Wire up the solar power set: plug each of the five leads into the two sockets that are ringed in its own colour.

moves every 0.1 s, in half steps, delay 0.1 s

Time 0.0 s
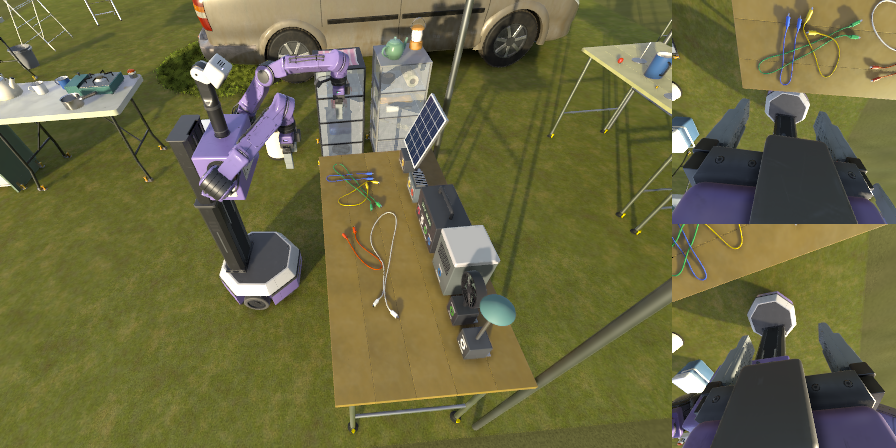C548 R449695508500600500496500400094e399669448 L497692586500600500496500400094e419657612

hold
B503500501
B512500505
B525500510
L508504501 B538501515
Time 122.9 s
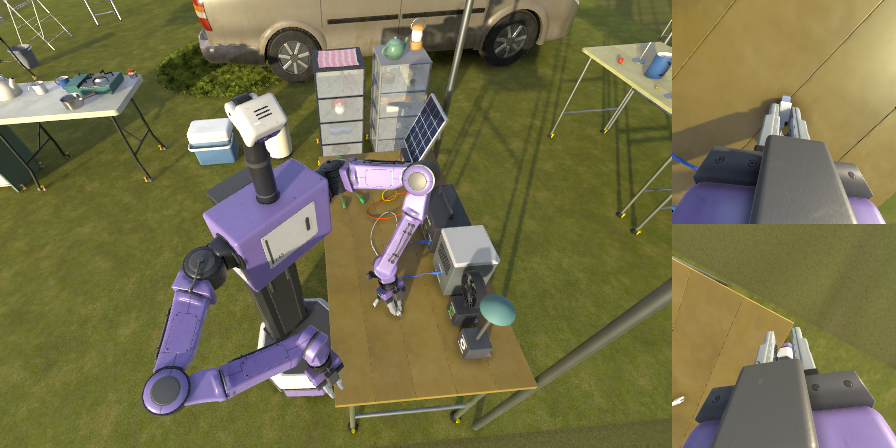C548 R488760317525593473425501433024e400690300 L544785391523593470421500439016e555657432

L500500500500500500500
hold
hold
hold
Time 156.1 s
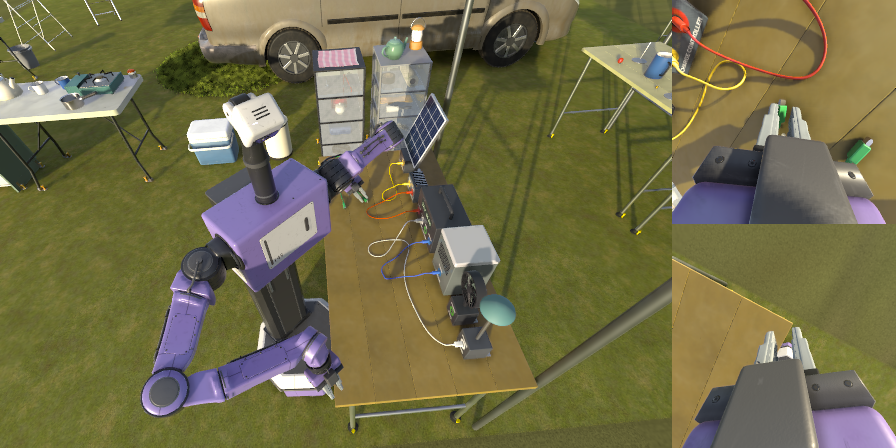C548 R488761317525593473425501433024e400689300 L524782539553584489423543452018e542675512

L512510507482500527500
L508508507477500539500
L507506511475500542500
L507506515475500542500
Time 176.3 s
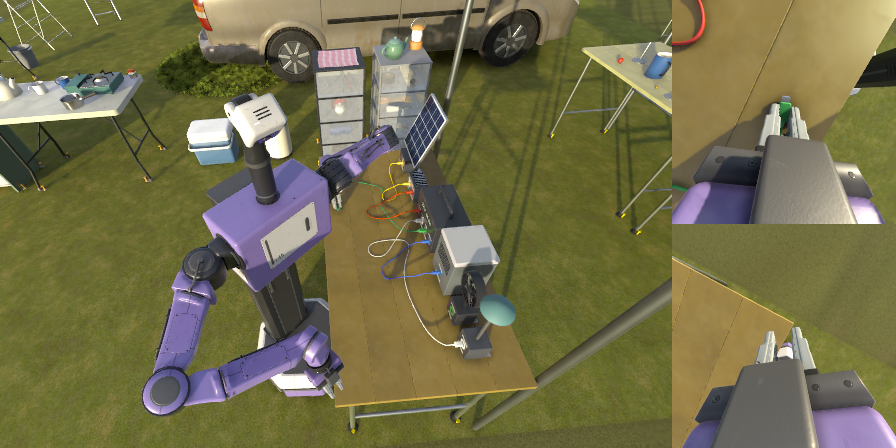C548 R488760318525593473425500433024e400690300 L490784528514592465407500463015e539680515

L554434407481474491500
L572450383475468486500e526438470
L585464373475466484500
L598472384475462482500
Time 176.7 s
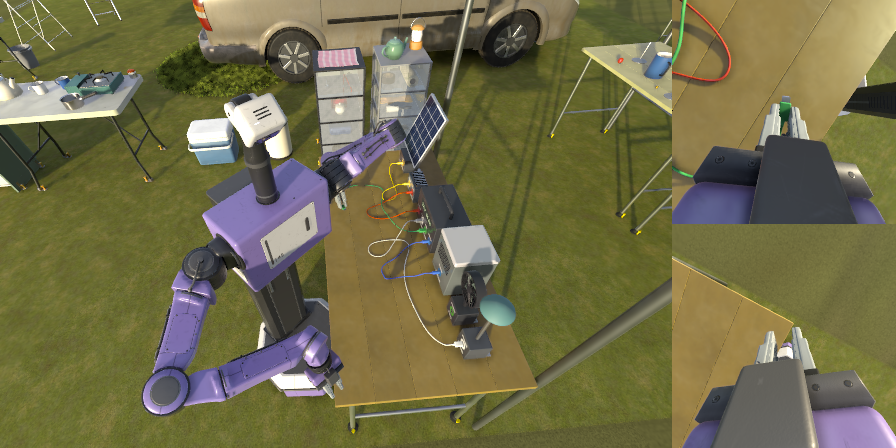C548 R488760317525593473425500433024e400689300 L500772512525587458414500449015e545668509

L613474399475458482500
L631474429479456485500
L646476452483458485500
L649480458489464489500
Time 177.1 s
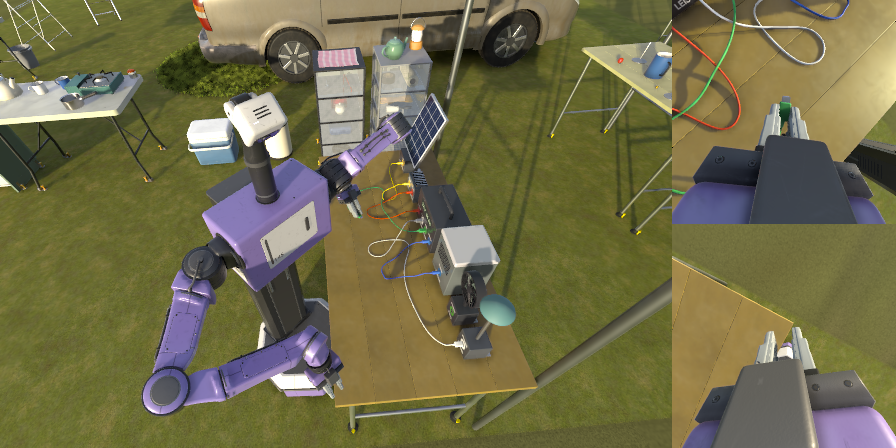C548 R488760318525593473425500433024e400689300 L517768497541579455426500432015e547661504

L644486450493470491500
L635490433496476496500
L626494418498480498500
L615496404500482498500
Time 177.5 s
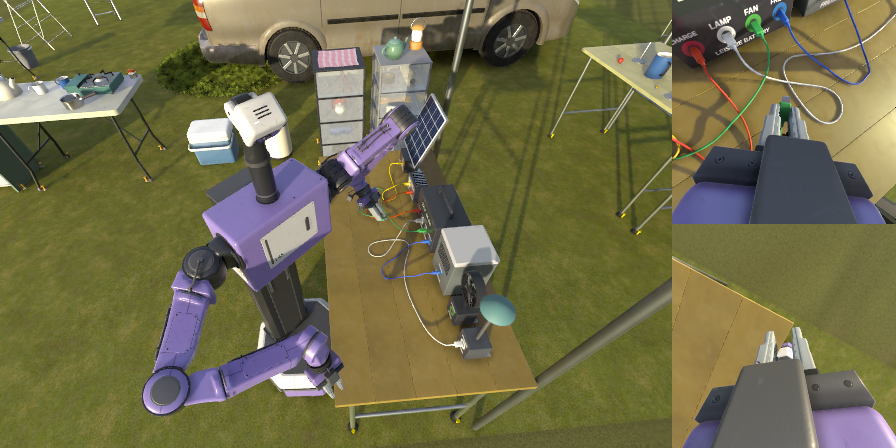C548 R488760318525593472425500433024e400689300 L545765487554575461442500419015e549648493

L603496393500484498500
L592498384500486500500
L580498377500488500500
L567500370500490502500
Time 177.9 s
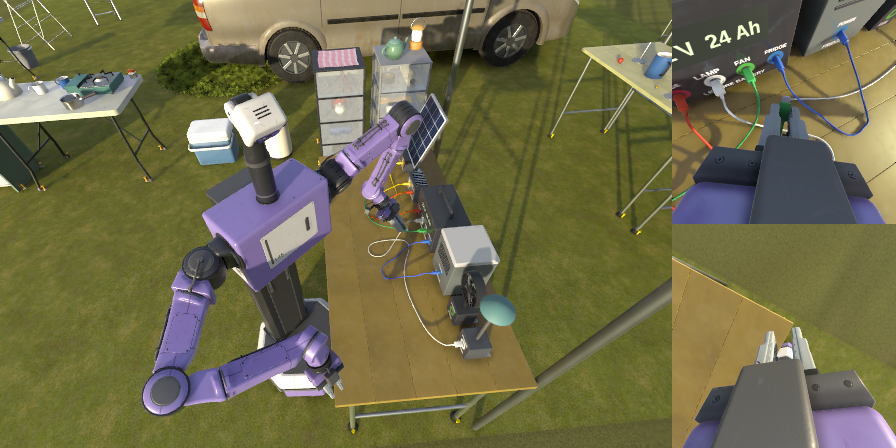C548 R488760317525593473425500433024e400689300 L563765469558574467450501413015e549642486

L553500363500490502500
L542502358500488502500
L528502356500488502500
L514502355502486504500
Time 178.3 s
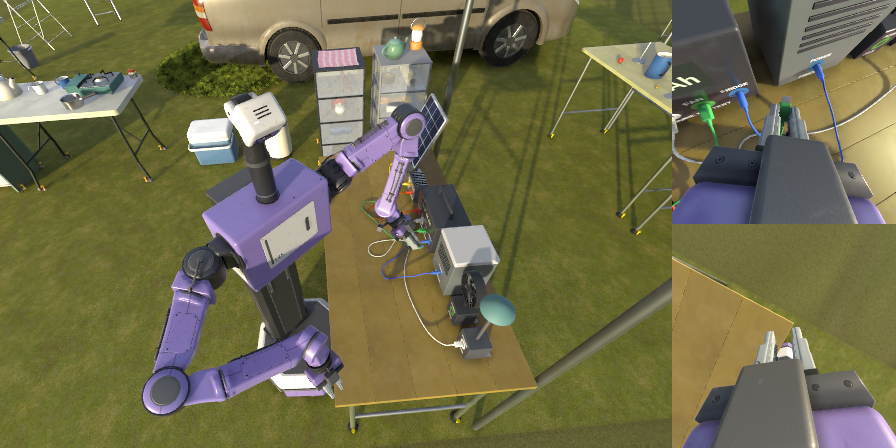C548 R488760318525593473425500433024e400689300 L572765448559575470455500411015e552643481

L502504354502484504500
L488506355501480508500
L476508356503474512500
L469512362504462522500e508526380
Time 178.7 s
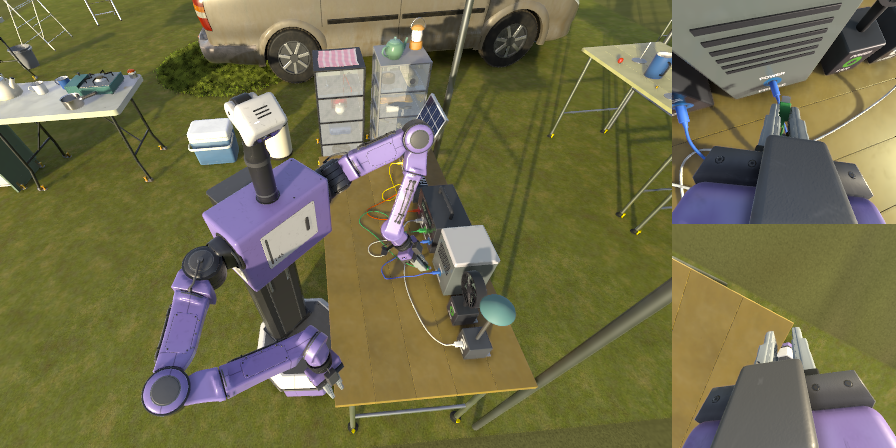C548 R488760318525593473425500433024e400689300 L573766420560577479466501406015e558649462

L471518368506452530500e503530394
L499522374504450536500
L530522382502456536500
L557524404498466530500
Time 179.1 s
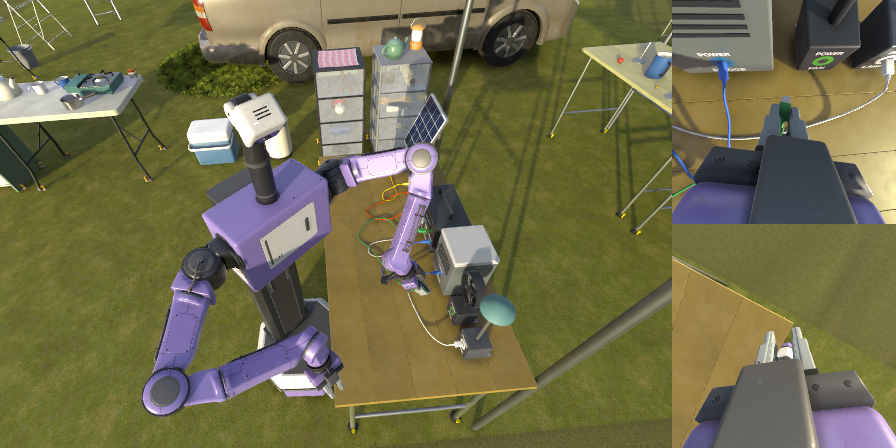C548 R488761317525593473425500433024e400689300 L570769400552585495489501401015e559654448

L563528430499476522500
L555526460497486514500
L542522479
L524512494
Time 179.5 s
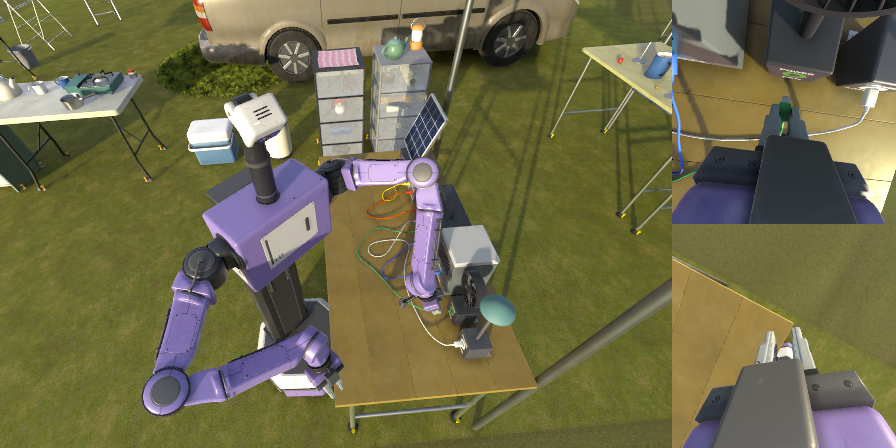C548 R488761317525593473425500433024e400689300 L579774386538592503506501400015e559661441

L512504499500498500500
hold
L500500502
hold
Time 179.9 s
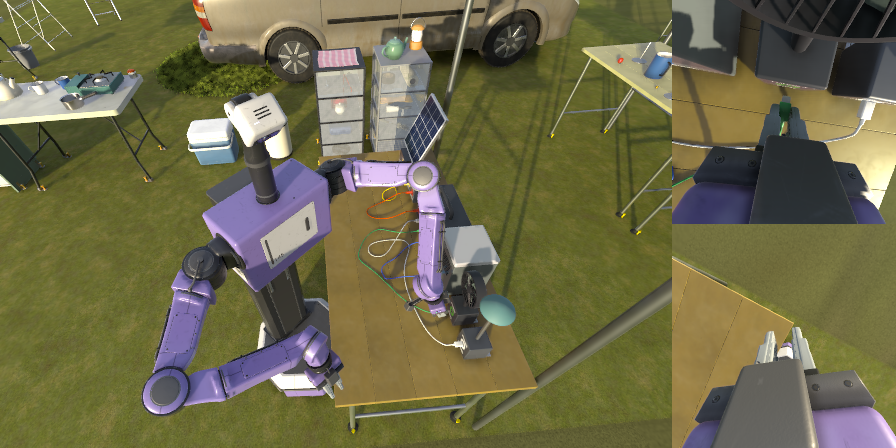C548 R488760317525593473425500433024e400689300 L583775385537593503507500400015e560663440

L502500502
L510498503
L518498503
L520498503
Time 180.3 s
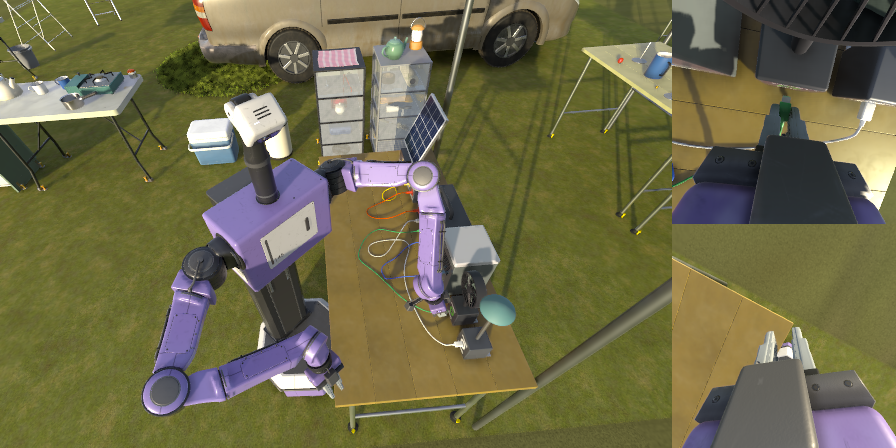C548 R488760317525593473425500433024e400689300 L584775385537593503507500400015e560663441

L518500501
L514500501
L510500501
L508498501500500498500
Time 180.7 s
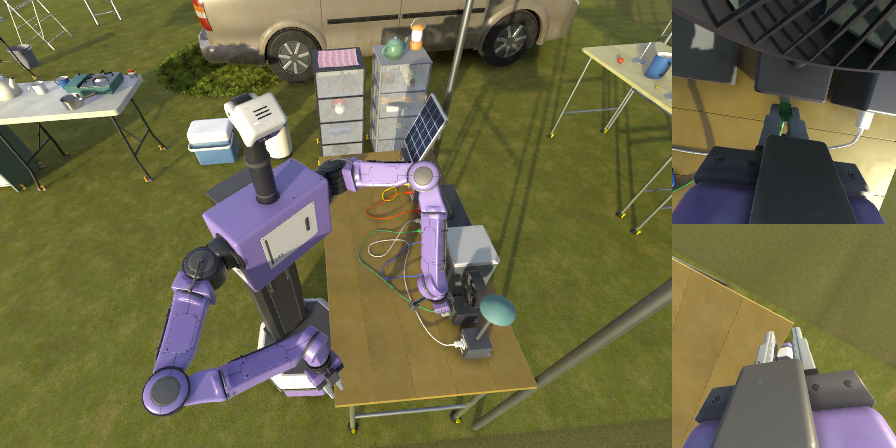C548 R488761317525593473425500433024e400689300 L586776385537593503507500400015e560664441

hold
hold
L510498501
L514498501
L520498501
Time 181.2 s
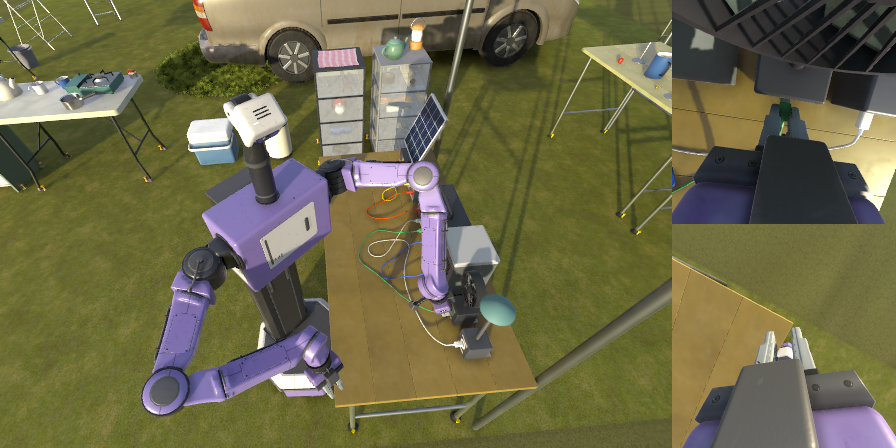C548 R488760317525593473425501433024e400689300 L586776385537593503507500400015e560664441

L526498502500500496500
hold
L526498504
hold
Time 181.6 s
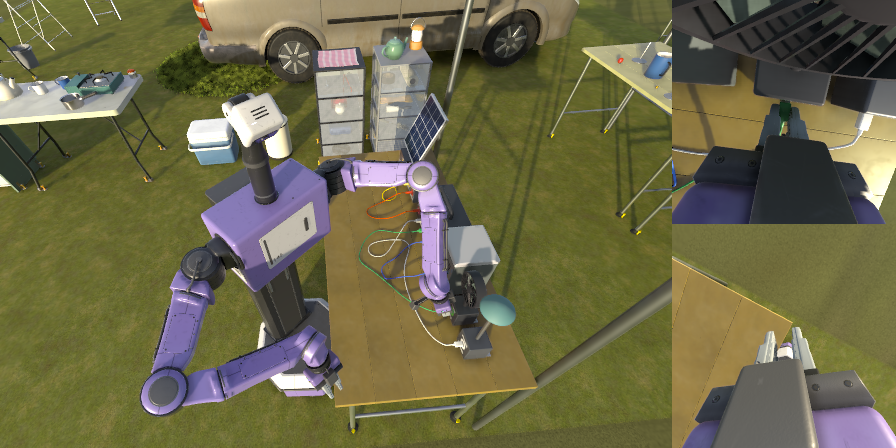C548 R487760317525593473425501433024e400689300 L587776385536593503507501400015e560664441

hold
hold
L532498504499498492500
L540498505
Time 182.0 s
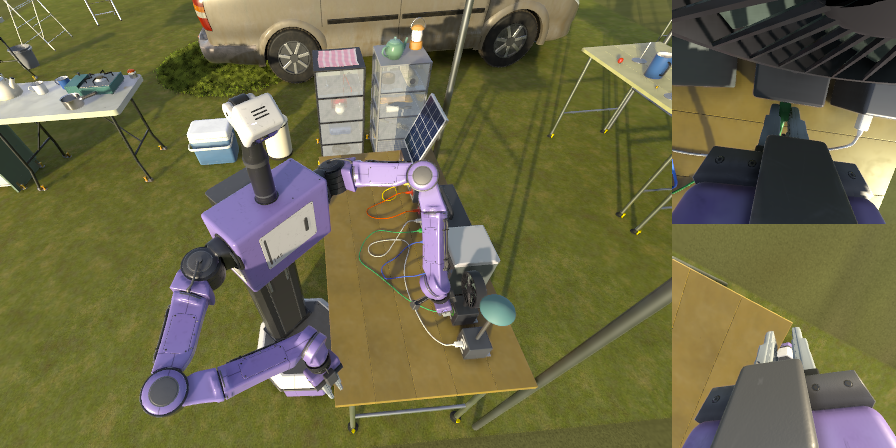C548 R488760317525593473425501433024e400689300 L587776385536593503506500400015e561664442

L548498505501498490500
L554500506
L554500506501498488500
L548500505
